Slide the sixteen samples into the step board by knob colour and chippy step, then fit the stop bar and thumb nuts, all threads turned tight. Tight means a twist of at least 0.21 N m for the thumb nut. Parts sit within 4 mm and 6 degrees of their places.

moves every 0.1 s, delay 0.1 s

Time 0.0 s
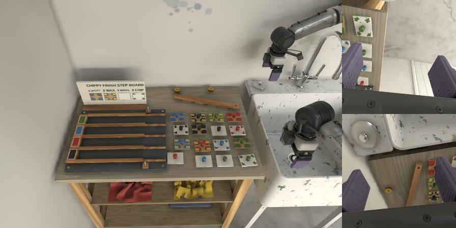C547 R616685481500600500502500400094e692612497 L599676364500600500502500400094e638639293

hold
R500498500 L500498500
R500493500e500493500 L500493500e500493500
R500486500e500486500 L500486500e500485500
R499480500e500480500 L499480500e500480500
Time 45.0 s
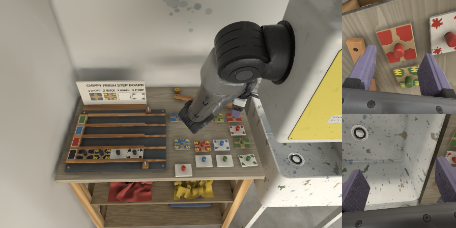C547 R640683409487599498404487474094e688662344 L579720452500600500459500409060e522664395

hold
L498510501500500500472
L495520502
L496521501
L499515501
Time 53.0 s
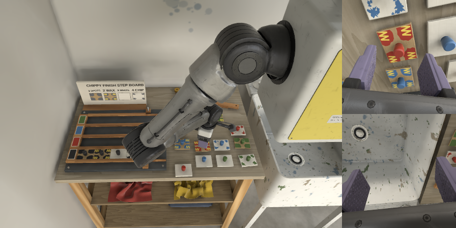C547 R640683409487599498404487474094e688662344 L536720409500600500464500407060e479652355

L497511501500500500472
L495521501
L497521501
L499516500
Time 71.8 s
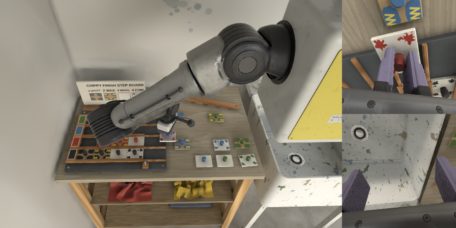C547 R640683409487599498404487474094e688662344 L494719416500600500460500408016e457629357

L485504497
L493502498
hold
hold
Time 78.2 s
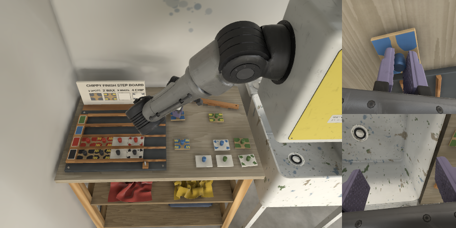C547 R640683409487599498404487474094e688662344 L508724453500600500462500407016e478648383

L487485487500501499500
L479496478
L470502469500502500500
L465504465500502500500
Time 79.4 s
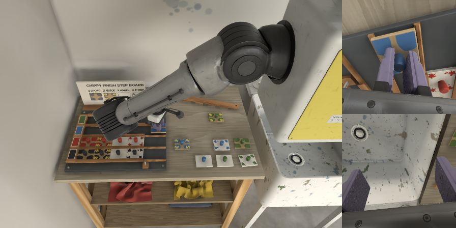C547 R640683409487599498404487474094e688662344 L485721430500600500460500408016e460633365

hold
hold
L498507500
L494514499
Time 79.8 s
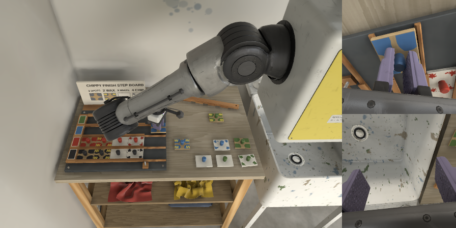C547 R640683409487599498404487474094e688662344 L485722430500600500460500408016e460633365

L486511499
L478505500
L468501500
L463501499
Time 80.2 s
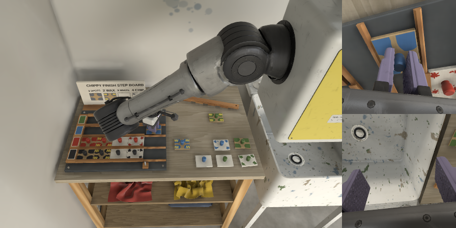C547 R640683409487599498404487474094e688662344 L478725430501600500460500408016e461634365

L463501499
L467501499
L477501499
L486501499500500501512
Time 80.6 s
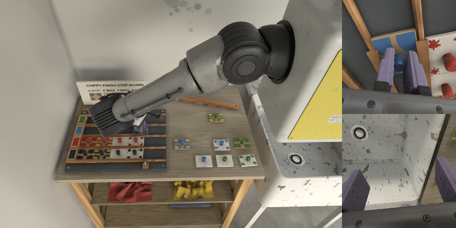C547 R639683409487599498404487474094e688662344 L463725430501600500460500408016e458630365

L493501499e498497503
hold
hold
hold
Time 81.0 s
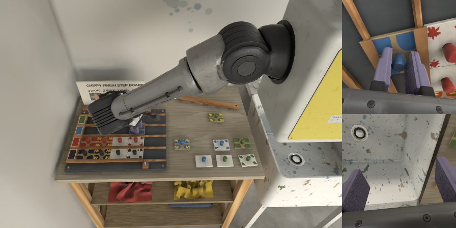C547 R639683409487599498404487474094e688662344 L460725430500600500460500408026e457628366

hold
hold
hold
L506492499
L514485498500501500532
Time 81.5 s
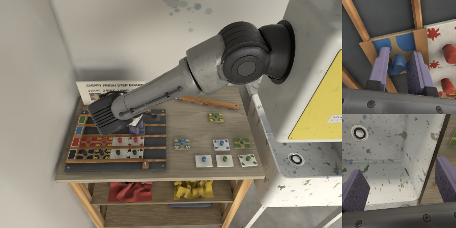C547 R640683409487599498404487474094e688662344 L461725430500600500460500408028e457629366

L524484499
L535487500
L545492496
L550496490
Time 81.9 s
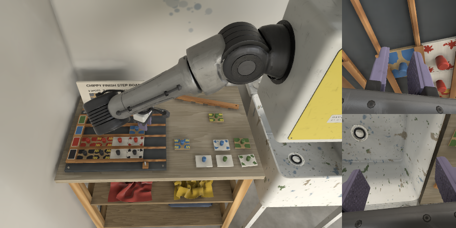C547 R640683409487599498404487474094e688662344 L473719429500600500459500409033e456626364

L550500483
L548502479
L547503477
L546503477
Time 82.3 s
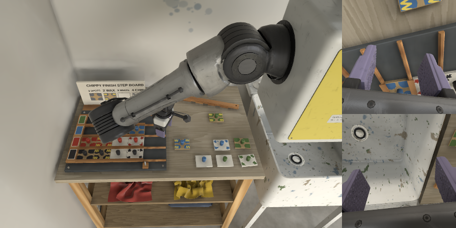C547 R640683409487599498404487474094e688662344 L495719422500600500459500409060e459631361

L541503480
L534503483e510512495
L523502489e507508497
L513501494
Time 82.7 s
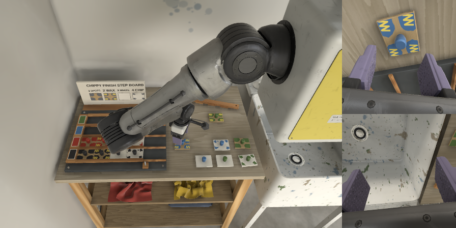C547 R640683409487599498404487474094e688662344 L511720413500600500459500409060e464637357

L506500497
L502500499
hold
hold
L497511501500500500472
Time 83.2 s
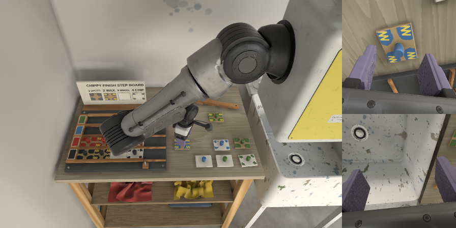C547 R640683409487599498404487474094e688662344 L514720412500600500459500409060e465639356

L495520502
L497521501
L499516501
L499508501
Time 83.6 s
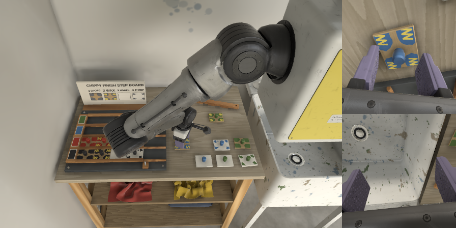C547 R640683409487599498404487474094e688662344 L512727412500600500459500409049e468642356

L499502500
hold
L500500500500500500468
hold
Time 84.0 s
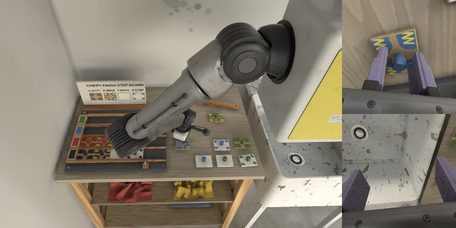C547 R640683409487599498404487474094e688662344 L512729413500600500459500409032e469642356

hold
hold
hold
hold
hold
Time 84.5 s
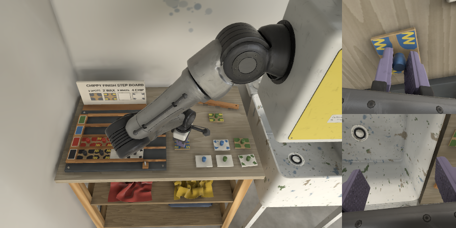C547 R640683409487599498404487474094e688662344 L512729413500600500459500409017e469643356

hold
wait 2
L500491500
L500481500
L495475503
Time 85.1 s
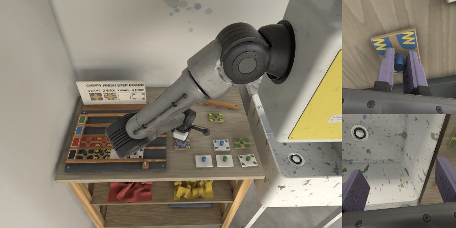C547 R640683409487599498404487474094e688662344 L512727413500600500459500409016e468642356

L490475506
L480483513
L470494520
L463501525
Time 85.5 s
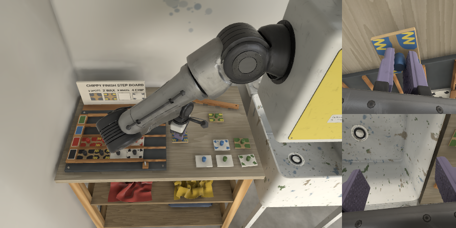C547 R640683409487599498404487474094e688662344 L508718416500600500459500409016e463636357

L460505526
L464507523
L471507519
L480506513
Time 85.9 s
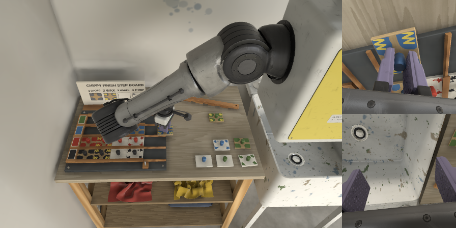C547 R639683409487599498404487474094e688662344 L491719426500600500459500409016e460633362

L488504508
L495502503
L499500501
hold
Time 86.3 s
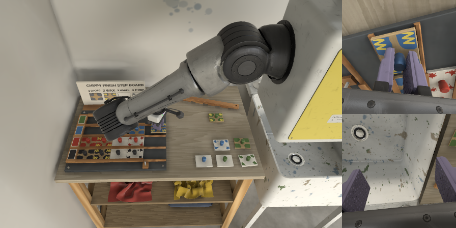C547 R640683409487599498404487474094e688662344 L485721430500600500459500409016e460633365

hold
L498507500
L494514500e502503504
L486511500e499499503
L477504500
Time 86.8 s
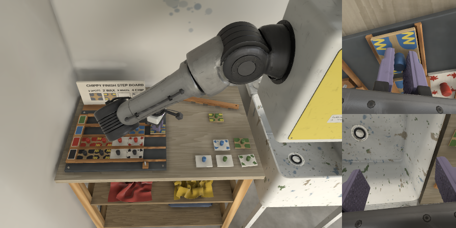C547 R640683409487599498404487474094e688662344 L484724430500600500459500409016e461634365

L468501499
L463501499
L464501499
L468500499
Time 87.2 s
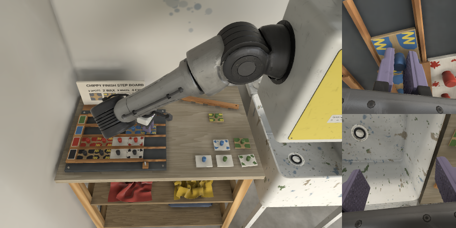C547 R640683409487599498404487474094e688662344 L471725430500600500459500409016e459631365

L476500499
L486501500500500500512
L494501500
hold
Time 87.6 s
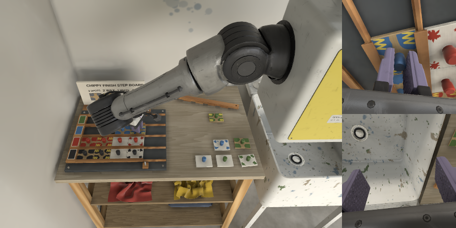C547 R639683409487599498404487474094e688662344 L461725430500600500459500409016e457629366

hold
hold
hold
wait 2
L507491498
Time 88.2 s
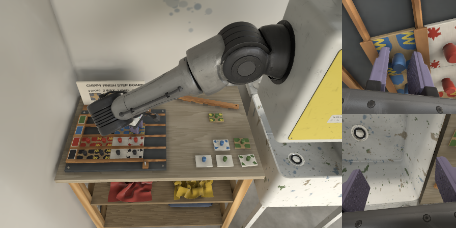C547 R640683409487599498404487474094e688662344 L460726430500600500459500409028e457629366

L515483497500500500532
L527483499
L540488500
L549493492
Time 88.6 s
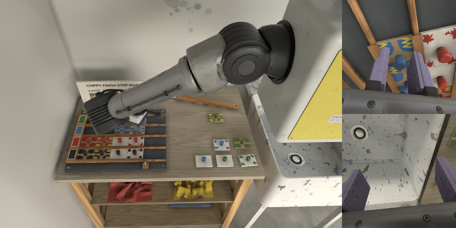C547 R639683409487599498404487474094e688662344 L467720429500600500459500409028e455626364

L551496482
L549499474
L547501470
L547502468
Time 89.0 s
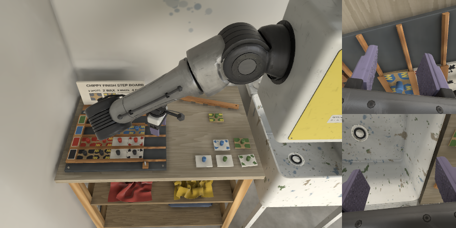C547 R640683409487599498404487474094e688662344 L488718422500600500459500409060e457629360

L547503468e510513487
L546503468
L546502469
L547502468
